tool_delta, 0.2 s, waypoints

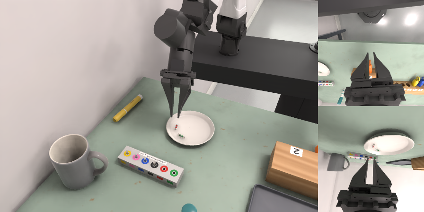R 30 435 469, -15 67 -73, 98 0 -21, 14. L 418 379 475, -1 100 0, 94 1 -33, 14. Camera 489, -2 66 75, 100 3 0

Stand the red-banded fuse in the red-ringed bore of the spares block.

R513505500505495505500 L500500500
